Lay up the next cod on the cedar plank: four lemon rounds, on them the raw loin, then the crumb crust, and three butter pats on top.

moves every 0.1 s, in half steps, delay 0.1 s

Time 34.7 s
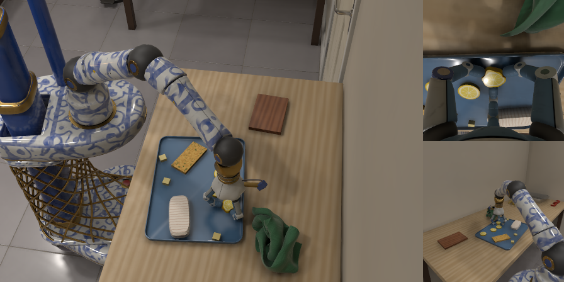C550 R505816451500600500443499418033t500476633i522512634m479512634e453728508

R500502500t500501499i498499498m502499498
Rt500502499
hold
hold
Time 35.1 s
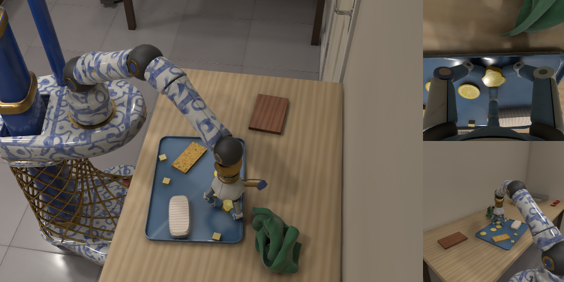C550 R505816451500600500443499418034t500475633i522512633m478512633e453728508

Rt500502499
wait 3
R500498500
R500494500
R500490500
R500486500
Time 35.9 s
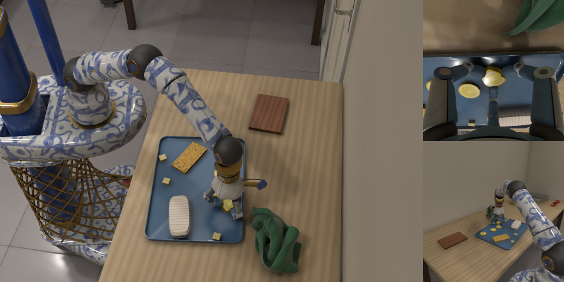C550 R505815451500600500443499418033t500476633i522512633m479512633e453728508

R500480504
R503474512501500498500
R509468530497498497500
R516464548494494493500
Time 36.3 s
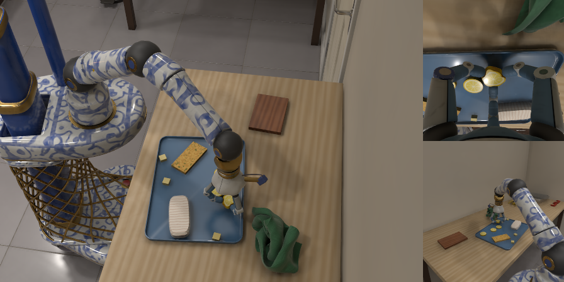C550 R506810453501600499443500418033t500476633i522512633m479512633e452724511

R521466572491488490500
R527470590489484485500
R531478602489478485500
R533482605491474485500
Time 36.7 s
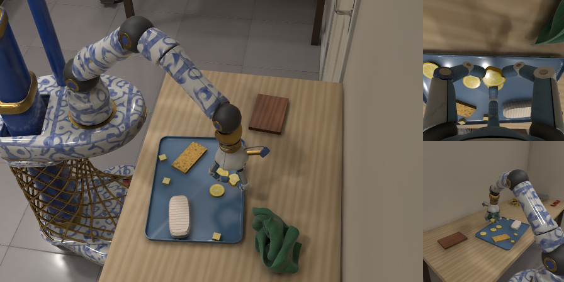C550 R512804471511599492453498412033t500476633i522512633m479512633e447712524

R534488608494470489500
R534490608494468493500
R534494608495468496500
R536496609498468499500
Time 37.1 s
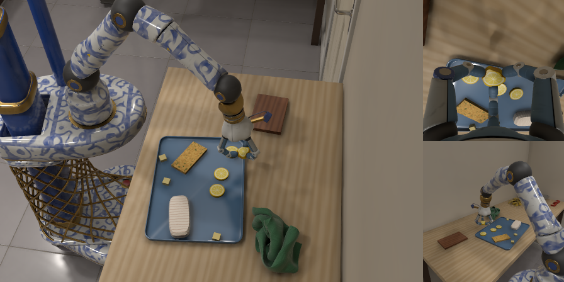C550 R519802494519598491474496404033t500476633i522512633m479512633e443706535

R537498607499466502500
R536502609499466502500
R536506609501466503500
R536506609501468507500
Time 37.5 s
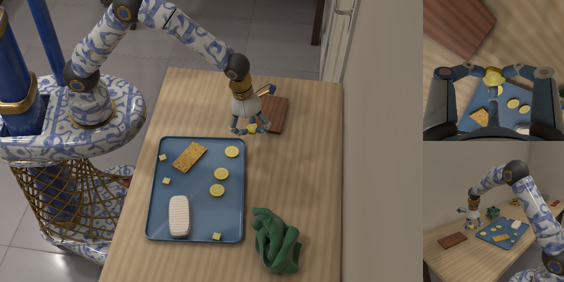C550 R527802517519598495498495400033t500476633i522512633m479512633e444706542

R538510605502470512500e533524520
R537516607503470514500
R534520599502474516500
R533524592501480518500
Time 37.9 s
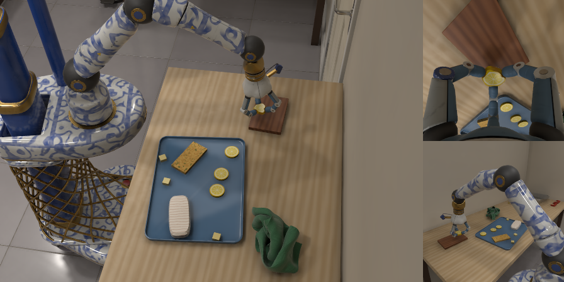C550 R534805538510599499519497402033t500476633i522512633m479512633e452713547

R527528574501486518500
R520532556503490514500
R511528531501494507500
R505522515
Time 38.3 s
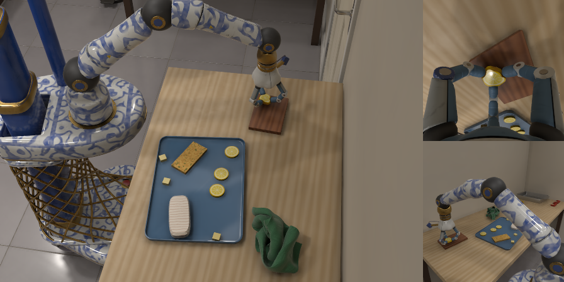C550 R538811551500600500527500404033t500476633i522512633m479512633e461722551

R500514504
hold
hold
hold
hold
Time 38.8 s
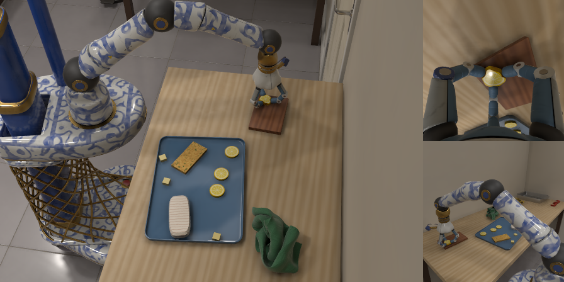C550 R538813551500600500527500404033t500476633i522512633m479512633e461723552

Rt500500499i500500499m500500499
Rt500495500i504502500m496502500
Rt500493500i506503500m494504500
Rt500493500i506503500m494504500
Rt500496500i503502500
hold
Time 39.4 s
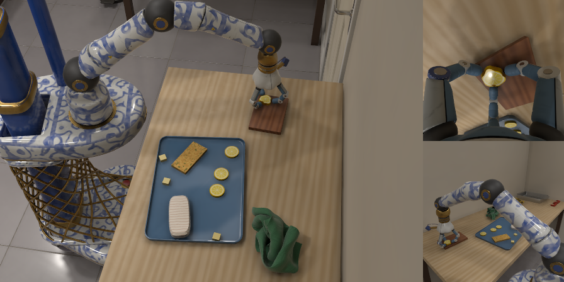C550 R538813551500600500527500404047t500468633i527516633m473516633e461723552

R500498500
R500496500
R500494500
R499492497
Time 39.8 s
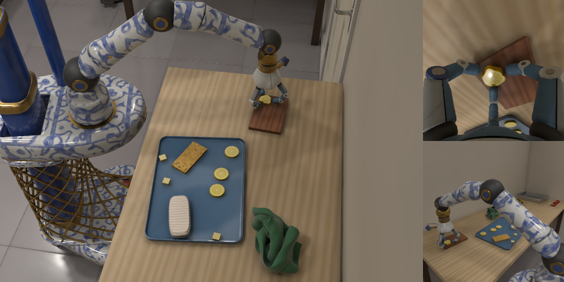C550 R538812551500600500527500404049t500467633i528516633m471517633e461723552

R496482494
R494472489500500496500
R490472483500502485500
R485476479499504476500
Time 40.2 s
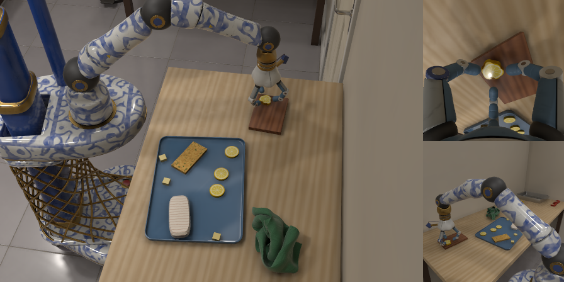C550 R537808549505600500527498404049t500467633i528516633m471517633e457718551

R479480472500508470500
R475482466499510467500
R472484458500512465500
R468484452500514465500
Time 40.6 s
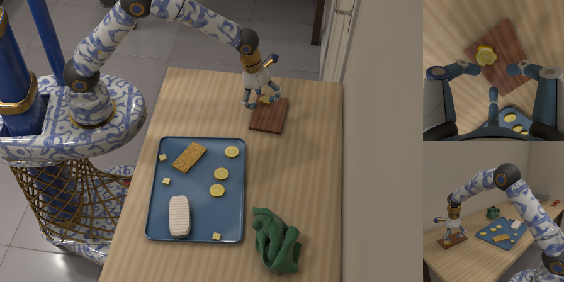C550 R533804542528596499519493402049t500467633i528516633m471517633e444706549

R463486439500518470500
R456490429500524474500
R451494416503530484500
R449498411504532495500
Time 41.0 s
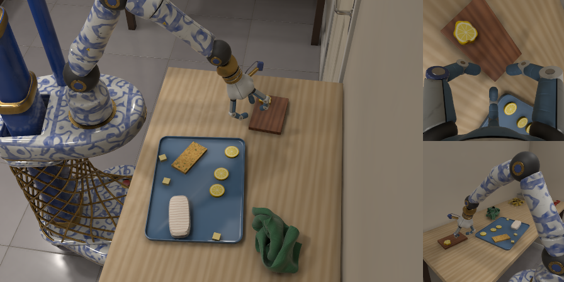C550 R525802528545589493501492400049t500467633i528516633m471517633e432698545

R449504411506532507500
R455508418508530517500
R462510430509524525500
R470512442511518531500
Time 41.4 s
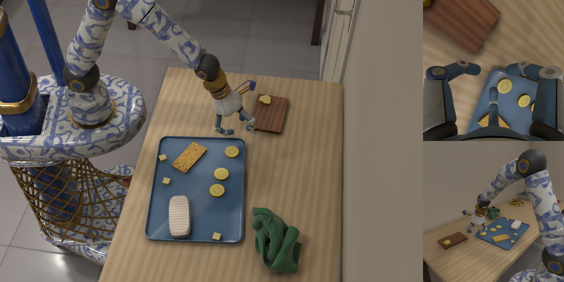C550 R515803510534593490481496402049t500467633i528516633m471517633e431698541

R477516451512514533500
R481518457512512533500
R484520465511510531500
R489520476511506526500
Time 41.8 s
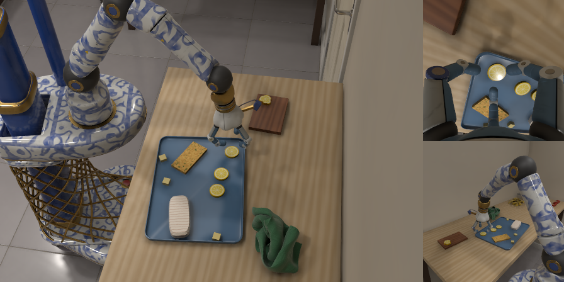C550 R510807501511599496473499404049t500467633i528516633m471517633e440704537

R492522483507504520500
R496524490505502513500
R498516495
R499506497501500503500
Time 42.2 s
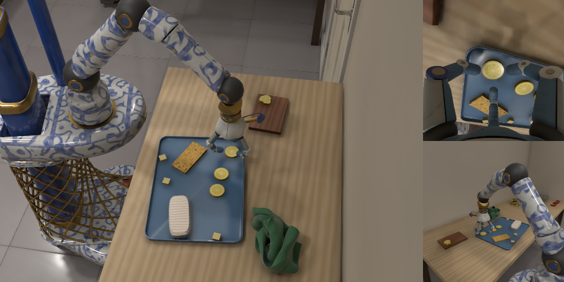C550 R509811499500600500471500404049t500467633i528516633m471517633e446709534

hold
hold
R500484500500506500500
R500468500500512500500
